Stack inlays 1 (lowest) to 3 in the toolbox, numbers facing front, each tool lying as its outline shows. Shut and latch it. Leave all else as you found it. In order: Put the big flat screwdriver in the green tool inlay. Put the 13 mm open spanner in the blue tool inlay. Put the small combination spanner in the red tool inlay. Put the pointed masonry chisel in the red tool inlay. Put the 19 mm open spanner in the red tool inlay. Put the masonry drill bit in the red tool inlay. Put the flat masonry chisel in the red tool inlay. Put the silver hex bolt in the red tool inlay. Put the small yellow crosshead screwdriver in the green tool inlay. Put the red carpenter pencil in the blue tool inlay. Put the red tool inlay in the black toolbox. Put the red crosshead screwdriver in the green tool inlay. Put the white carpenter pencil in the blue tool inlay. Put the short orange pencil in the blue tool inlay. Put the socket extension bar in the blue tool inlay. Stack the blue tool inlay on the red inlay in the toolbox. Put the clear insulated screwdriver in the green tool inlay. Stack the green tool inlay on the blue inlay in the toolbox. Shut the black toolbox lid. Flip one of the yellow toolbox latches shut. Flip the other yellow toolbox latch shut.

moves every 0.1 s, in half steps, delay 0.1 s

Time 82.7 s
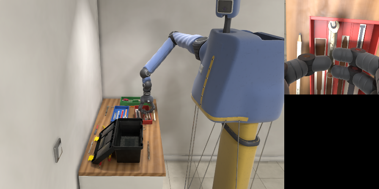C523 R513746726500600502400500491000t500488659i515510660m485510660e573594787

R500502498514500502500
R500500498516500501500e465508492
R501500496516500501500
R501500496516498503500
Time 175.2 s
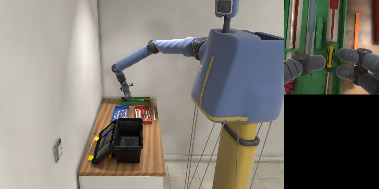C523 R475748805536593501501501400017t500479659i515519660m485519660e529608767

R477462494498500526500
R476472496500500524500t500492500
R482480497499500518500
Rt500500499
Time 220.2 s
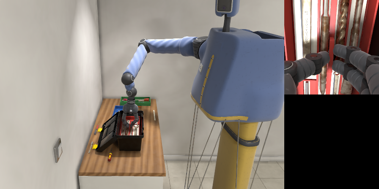C523 R480735654495600497400495500002t500486676i515511678m485510677e509606752

R502544498e503522496
R504532499
R504522499
R502516500
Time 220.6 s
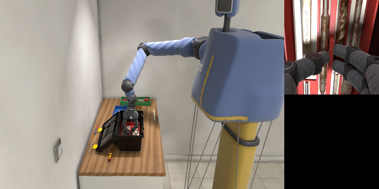C523 R480748654494600497400494500002t500486676i515511678m485510677e508612749

R502514498
R502512498
R502510498t500521490i500479489
hold
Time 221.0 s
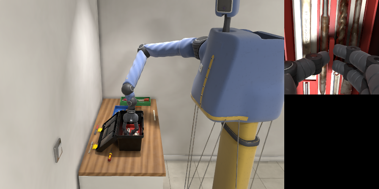C523 R480753654494600497400494500002t500486676i515511678m485510677e508614749

hold
R502496498
R502496498500502500500t500516493i500484492m500485493
Rt500506498i500494498m500495498
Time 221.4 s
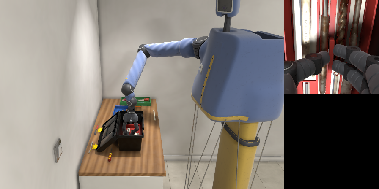C523 R480753654494600497400494500002t500486676i515511678m485510677e508614748

Rt500499500i500501500m500501500
R504496499t500498500i500502500m500502500
Rt500497500i500503500m500503500
hold
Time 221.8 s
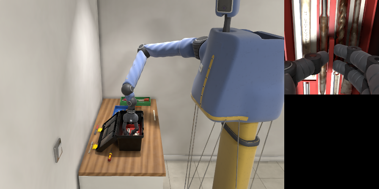C523 R480752654494600497400494501007t500484676i515513678m485513678e508614749

hold
Rt500500499i500502500m500502500
Rt500500499i500502500m500502500
Rt500499500i500502500m500502500
Rt500499501i500502500
Rm500501500
hold
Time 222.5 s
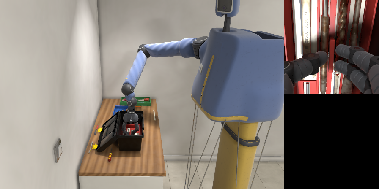C523 R480752654494600497400494501013t500481677i515517678m485517678e508614749

R502494498
R502480498
R500464498
R502454500e504474511
R502448498498498500500e508468515
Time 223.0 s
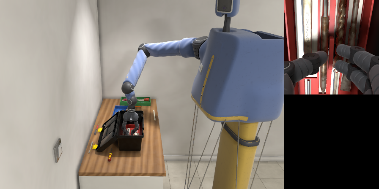C523 R480748654494600497400494501013t500482677i515517678m485517678e509611750

R500432498495498495500
R500414498493500493500
R500402500491500492500
R502398500489500494500t500496500i500504500m500505500e534450536
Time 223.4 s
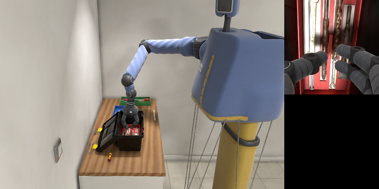C523 R480731654497600492400497500013t500482677i515517678m485517678e513602756

R502398500487500496500t500494500i500505500m500506500
R502406498487500496500t500495500
R500428498488500498500
R500452500490498498500
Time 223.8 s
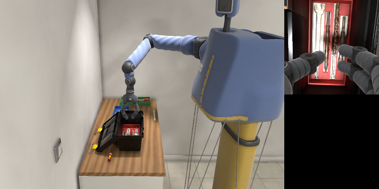C523 R480713654499599483400499501022t500477677i515521678m485522678e520595762

R500474498
hold
hold
hold
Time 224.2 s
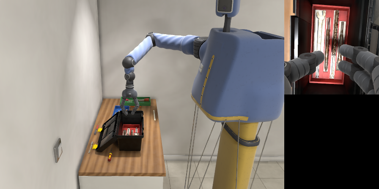C523 R480706654500598479400500500024t500476677i515522678m485523678e524593765

R504496499
hold
R504496499
hold
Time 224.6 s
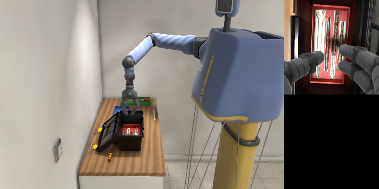C523 R480706654500598479400500500024t500476677i515522678m485523678e524593765

hold
R484496485502500500500t500498500i500502500m500502500
R463496469506500501500e453498466
R439498451510500500500i500502500e425496443
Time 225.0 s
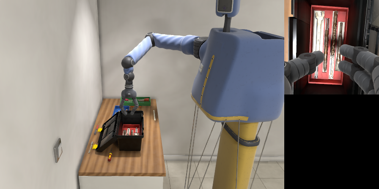C523 R476706651500598481400500500026t500475677i515523678m485524678e518593761

R423498440510500500500e411498424
R418498435512500500500e409496416
R418496433512500502500e412496408
R423494428512502502500e415492402
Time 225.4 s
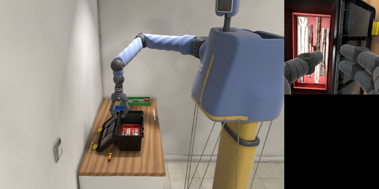C523 R457706638501599489400501500028t500474677i515524678m485525678e498592742

R430496423512500502500
R437496416512500502500
R447494408510500502500e428480384
R470498400508500501500e435466383
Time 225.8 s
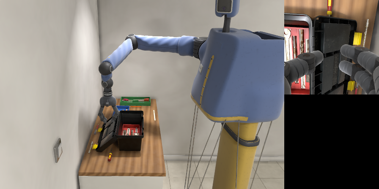C523 R443706620501600497400501500028t500474677i515524678m485525678e480589717

R493498395506500503500e447482394
R519506400504500503500e460508410
R536518409e472524426
R537548425e478540435
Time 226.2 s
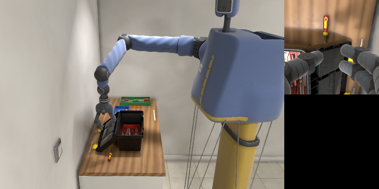C523 R445709598501600500400501500028t500474677i515524678m485525678e471588696

R528574442e486556449
R516594468e494564464
R508600487e501572480
R505596497e508580491
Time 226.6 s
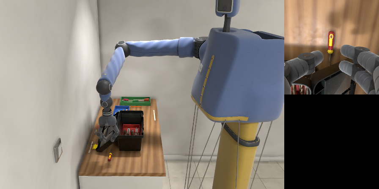C523 R448728590501600500400501500028t500474677i515524678m485525678e469601686

R504590501
R504572501
R502550500
R502524500
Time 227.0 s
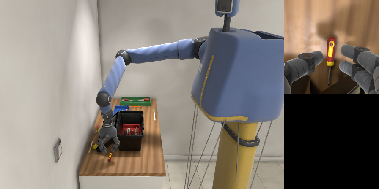C523 R449744590501600500400501500028t500474677i515524678m485525678e470612684

hold
hold
hold
hold
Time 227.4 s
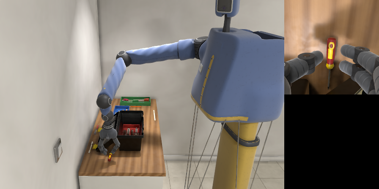C523 R449746590500600500400500500028t500474677i515524678m485525678e471614685

R500498498
R498498498
R500498498
hold
hold
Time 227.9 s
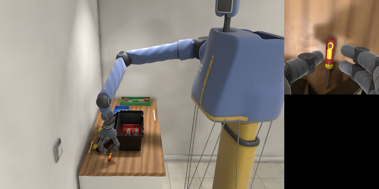C523 R448746590500600500400500500028t500474677i515524678m485525678e471614685

R504520499
R506540499e502524488
R506544501
R502536498502502502500
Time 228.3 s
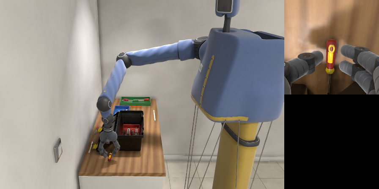C523 R449754590501600500400501500028t500474677i515524678m485525678e471618683

R504530499
R502522498
hold
R502502498
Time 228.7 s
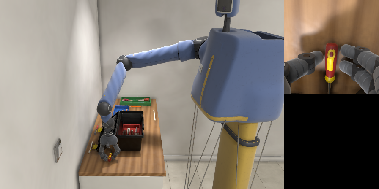C523 R449758590500600500400500501028t500474676i515524678m485525678e472621682

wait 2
R502500498
R502496498t500503500i500496500m500496500
Rt500504500i500495500m500495500
Rt500505500i500495500
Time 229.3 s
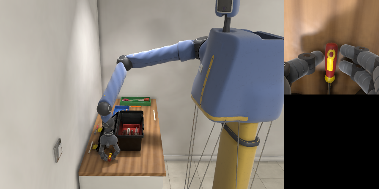C523 R449758590500600500400500501025t500476676i515523678m485523678e472621682

Rt500504500i500495500m500495500
Rt500501500i500495500m500495500
Ri500499500m500499500
Rt500510496i500493497m500494497
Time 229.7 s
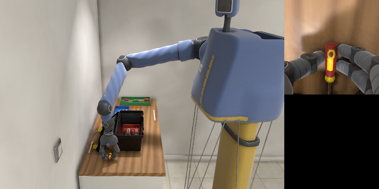C523 R449758590500600500400500501018t500478677i515519679m485519678e472621682

Rt500520492i500486494m500488495
R503498494t500527488i500481492m500482493
R504496478t500525488m500482493
R503496460i500481492e494502466
